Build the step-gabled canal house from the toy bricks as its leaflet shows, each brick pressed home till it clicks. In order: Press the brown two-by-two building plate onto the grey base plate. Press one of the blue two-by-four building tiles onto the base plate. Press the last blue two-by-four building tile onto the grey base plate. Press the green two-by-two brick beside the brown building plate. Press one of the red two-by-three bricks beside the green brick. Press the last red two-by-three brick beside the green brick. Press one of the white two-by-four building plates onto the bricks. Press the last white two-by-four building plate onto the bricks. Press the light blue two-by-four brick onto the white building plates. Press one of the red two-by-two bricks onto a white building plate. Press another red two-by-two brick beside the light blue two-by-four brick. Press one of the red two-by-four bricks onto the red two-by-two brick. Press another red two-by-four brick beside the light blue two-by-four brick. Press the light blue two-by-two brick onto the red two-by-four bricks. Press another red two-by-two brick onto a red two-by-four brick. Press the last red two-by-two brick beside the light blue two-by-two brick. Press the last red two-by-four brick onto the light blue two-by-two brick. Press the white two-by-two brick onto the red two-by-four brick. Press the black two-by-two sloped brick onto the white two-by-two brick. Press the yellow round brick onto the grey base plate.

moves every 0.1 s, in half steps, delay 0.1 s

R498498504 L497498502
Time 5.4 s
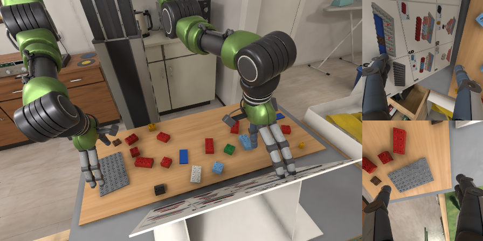C540 R432601333500600500512500401126t500425646i512574647m488574647e395519388 L544589321522588457493545589126t500575645i512426647m488426647e497527408

hold
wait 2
R495496504
hold
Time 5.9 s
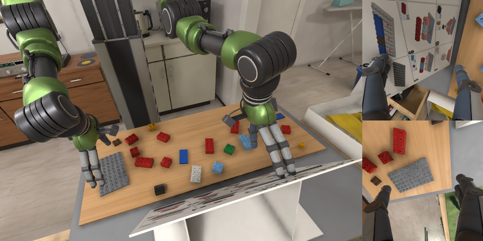C540 R432601333500600500512500401126t500425646i512574647m488574647e395519388 L544590320522588457493545589126t500575645i512426647m488426647e497527408

hold
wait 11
R498500504500502500500t500501500i500499500m500499500 L495496504500498500500t500499500i500501500m500501500
R497506512496516501500t500509500i500491500m500491500 L481500514500488507500t500491500i500509500m500509500
R494514525492536503500t500512500i500488500m500488500 L462504526499474516500t500488500i500512500m500512500
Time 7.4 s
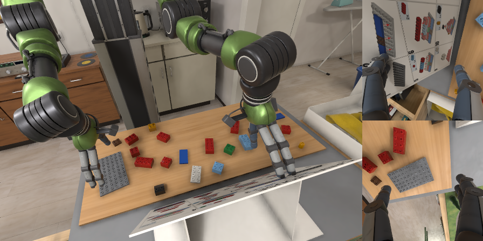C540 R432601333500600500512500401126t500425646i512573647m488573647e395519388 L544590321522588457493545589126t500575645i512426647m488426647e497527408

R481524549490556503500t500511500i500489500m500489500 L438512544494458522500t500489500i500511500m500511500
R470530570490570503500t500510499i500490499m500490499 L419516555487446527500t500489500i500511500m500511500
R452532600490576500500t500511500i500489500m500489500 L403524567485436531500t500489500i500511500m500511500
R444530622493576498500t500511500i500489500m500489500 L395526573486430535500t500489500i500511500m500511500
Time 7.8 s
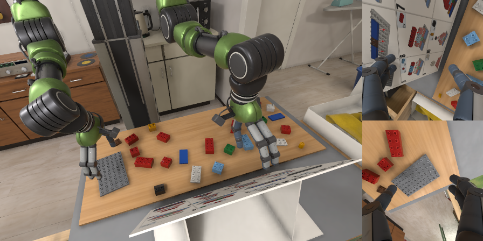C540 R430605339497600495484495401104t500439646i512560647m488560647e388532400 L535592326521589459469546583105t500562646i512440647m488440647e493533414

R441530636496572495500t500512500i500488500m500488500 L391530574494426539500t500489500i500511500m500511500
R447530637500566493500t500511497i500489496m500489496 L392534573502424543500t500489498i500511497m500511497
R460532624504556492500t500511493i500489492m500489492 L395536570515426544500t500489494i500511493m500511493
R473534605508548491500t500512487i500487486m500487486 L400540567524428542500t500488488i500512487m500512487
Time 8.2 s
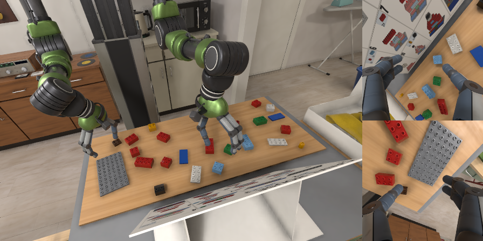C540 R420611361496600494443493418076t500453645i512546646m488546646e373548427 L517597339518591463427537558078t500548646i512453646m488453646e486543429

R484532579510536493500t500512486i500488487m500488487 L402544563533430538500t500488485i500512486m500512486
R490528557509526496500t500510492i500492494m500492494 L405550560539432533500t500489489i500510490m500510490
R495516534t500502500i500500499m500500499 L415556556536440525500t500499500i500501500m500500499
R498506517502506499500t500501498i500499498m500499498 L427560549526448518500t500497499i500502499m500501499
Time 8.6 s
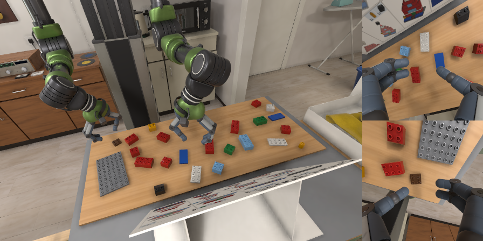C540 R417617377500600500424500436045t500468631i512530632m488530632e365551444 L497606352506599489402508520045t500532630i512470631m488470631e481546436

Rt500502498i500498498m500498498 L446560538516462511500t500502500m500501499
Rt500502497 L465552526509476506500t500498497i500504497m500504497
Rt500502499 L484534515t500497498i500504498m500505498
Rt500501499i500497499m500497499 Lt500495497i500505498m500505498
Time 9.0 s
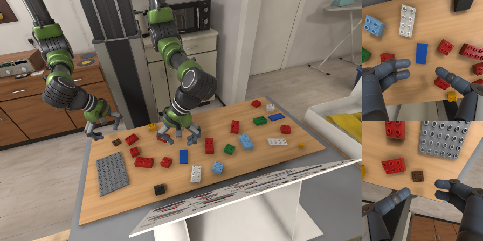C540 R417617379500600500423500437042t500470630i512529631m488529631e364551444 L488616358500600500400500498043t500532631i512471631m488471630e479548439

Rt500501500i500499500m500499500 L498504501t500499499i500500501m500499500
Lt500499500i500499501m500499501
R498500501 Lt500501501i500498501
hold
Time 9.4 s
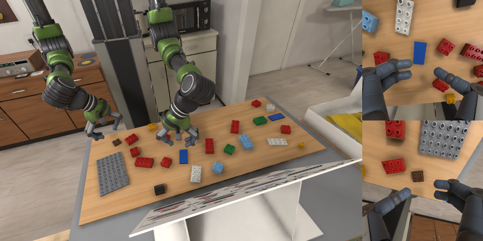C540 R417617379500600500423500437040t500471630i512528631m488528631e364551444 L488618358500600500400500498040t500529629i512473631m488472630e479548439

hold
L498496504
R498498504
hold
hold
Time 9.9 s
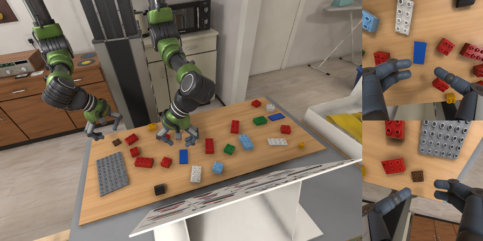C540 R417617379500600500423500437040t500471630i512528631m488528631e364551444 L488617358500600500400500498040t500529630i512472631m488472630e479548440

hold
R504518505 L503518498
R510540507 L509538496
R514564509 L512560493500502500500
R514574509 L512572493
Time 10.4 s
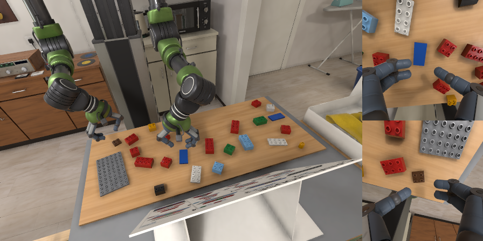C540 R417620379500600500423500437040t500471630i512528631m488528631e364551444 L488620358500600500400500498040t500529630i512472631m488472630e479547438

R510568507 L506566495
R504552505 L503550500
R500528503 L501528502
hold
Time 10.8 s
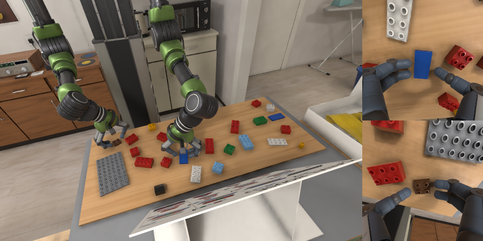C540 R419632380500600500423500436040t500471630i512528631m488528631e366551442 L490632357500600501400500499040t500529630i512472631m488472630e481545433

L498500501
Rt500504500i500496500m500496500 Lt500496500i500504500m500504500
R498502501t500505500i500495500m500495500 L498498501500502500500t500495500i500505500m500505500
Ri500495500m500495500 Lt500495500i500505500m500505500
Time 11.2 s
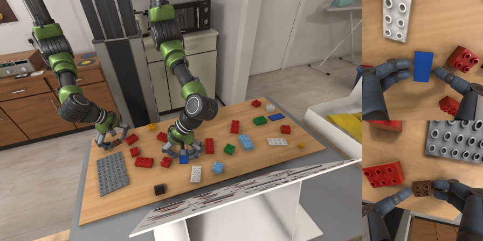C540 R419633380500600500423500437039t500471629i512527631m488527631e366551441 L490633357500600500400500499039t500529630i512473631m488473630e481545433

Rt500505500i500495500m500495500 Lt500495500i500505500m500505500
Rt500505500i500495500m500495500 Lt500495500i500505500m500505500
Rt500505500i500495500m500495500 Lt500495500i500505500m500505500
Rt500505500i500495500m500495500 Lt500499500i500501500m500501500
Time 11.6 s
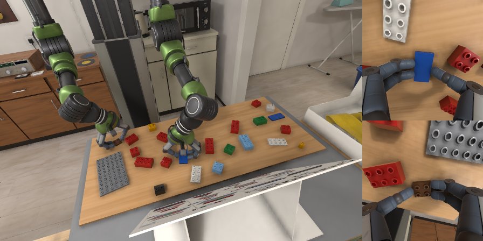C540 R420633380500600500423500437029t500475629i512521631m488521631e366551441 L490633357500600500400500500027t500523630i512479631m488479631e482545433

Rt500501499i500499499m500499499 Lt500498498i500502499m500502499
Rt500503498i500498498m500498498 Lt500497497i500502498
Lt500496498i500504498m500503499
Rt500504498
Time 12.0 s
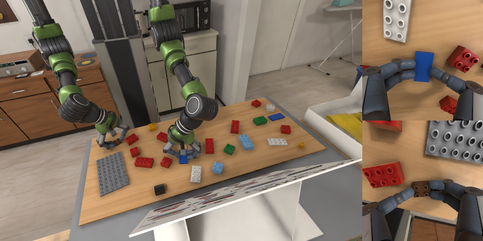C540 R419634380500600500423500437025t500477628i512519630m488519630e366551441 L490633357500600500400500500023t500520628i512480630m488480630e482545433

Rt500504499i500498500m500498500 Lm500503499
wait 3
R497498502
R497496502 L497496502
R498494501 L497494502
R498494501 L497494502
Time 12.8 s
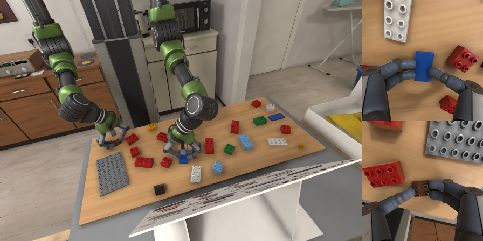C540 R419633380500600500423500437023t500478628i512519630m488519630e366551442 L490633357500600500400500500021t500519628i512481630m488481630e481545433

Ri500498499m500498499 L498494501t500497499m500503499
Rt500502500i500497499m500497499 Lt500496498i500503499
Rt500503499 Lm500503499
Ri500497499m500497499 Lt500495498i500504499
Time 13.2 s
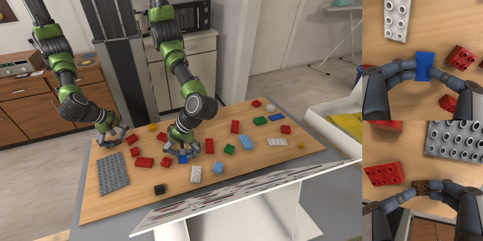C540 R419633380500600500423500437021t500480628i512518630m488518630e366551442 L490632357500600500400500500021t500519628i512481630m488481630e481545433

Rt500505498i500496499m500496499
hold
R500496503
R500490500
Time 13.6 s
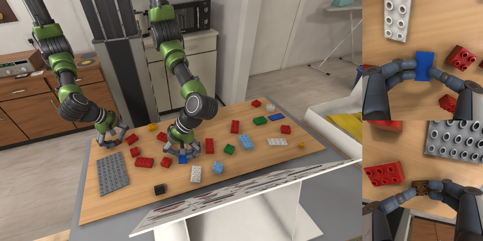C540 R419633380500600500423500437021t500480628i512518631m488518631e366551442 L490632357500600500400500500021t500519628i512481630m488481630e481545433

R501476494500502500500
R504462485500504500500
R515456456502512499500
R525460426502518499500
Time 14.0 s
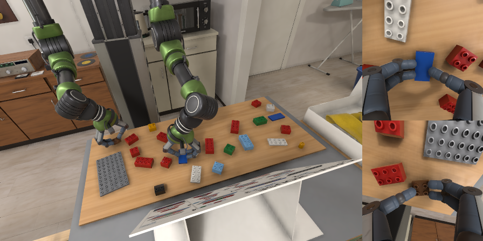C540 R420627377500600500421500439021t500480628i512518631m488518631e366551441 L490632357500600500400500500021t500519629i512481630m488481630e481545433

R536472398500524497500
R540486386500526497500
R538498387502524496500
R534506398502520496500
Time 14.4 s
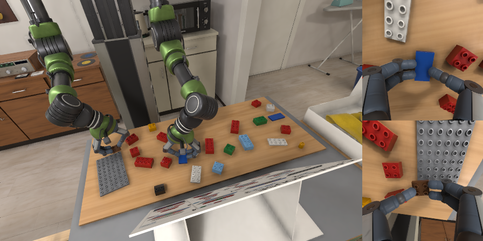C540 R427624359502600501413502451021t500480628i512518631m488518631e374547425 L490632357500600500400500500021t500519629i512481630m488481630e481545433

R524514425500516497500
R516516451
R506512478500506500500
hold
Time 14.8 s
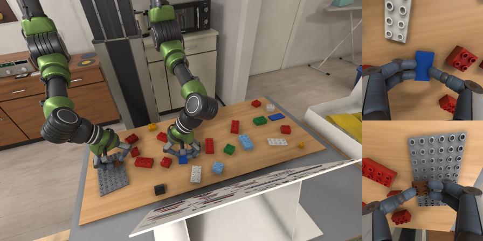C540 R431627348503600502410503457021t500480628i512518631m488518631e379541413 L490632357500600500400500500021t500519629i512481630m488481630e481545433

R500500500
hold
hold
R500514503497500500500
R501524502
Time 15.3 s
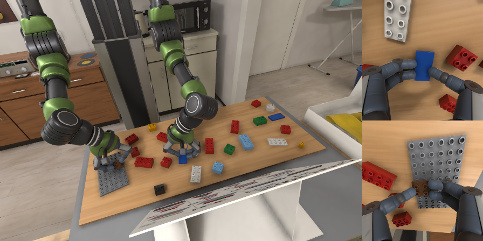C540 R431627347503600502409503458021t500480628i512518631m488518631e379541412 L490632357500600500400500500021t500519629i512481631m488481630e481545433

R500522500
R499508496
R500500500
R503500500
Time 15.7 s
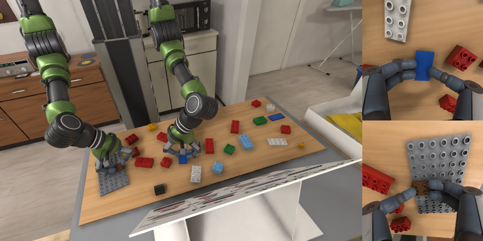C540 R431630347503600501409503458021t500480628i512518631m488518631e380540411 L490632357500600500400500500021t500519629i512481631m488481630e481545433

R500500503
R498500504
R497502502
R498504501t500504499i500497499m500497499
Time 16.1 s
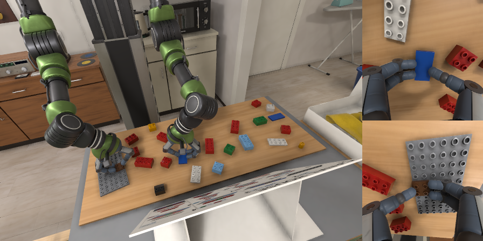C540 R431630347503600501409503458021t500480628i512518631m488518631e380540411 L490632357500600500400500500021t500519629i512481631m488481630e481545433

R498502501t500501500i500499500m500499500
R498498501t500499500i500501500m500501500
Rt500498500i500502500m500502500
Rt500496500i500504500m500504500
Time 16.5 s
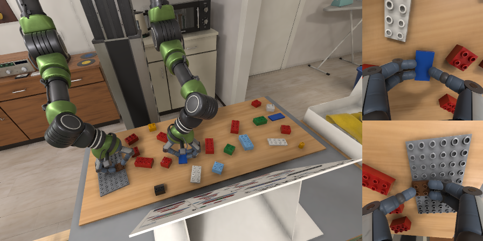C540 R431630347503600501409503458021t500479628i512518631m488518631e380540411 L490632357500600500400500500021t500519629i512481631m488481630e481545433

R501488504498500504500t500495500i500505500m500505500
R503480508498502507500t500503501i500496500m500496500
R503480508t500504501i500495500m500495500
Rt500504501
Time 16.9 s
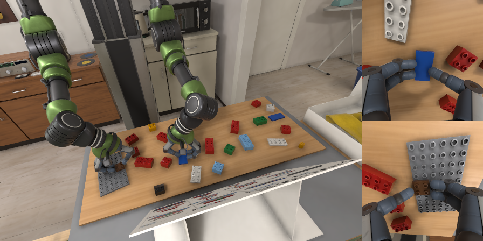C540 R432628347501600500409501458025t500477629i512520631m488520631e380541413 L490632357500600500400500500021t500519629i512481631m488481630e481545433

Rt500505500i500497500m500497500
Rt500501500i500499500m500499500
Rt500503498i500497499m500497499
Rt500501500i500499500m500499500
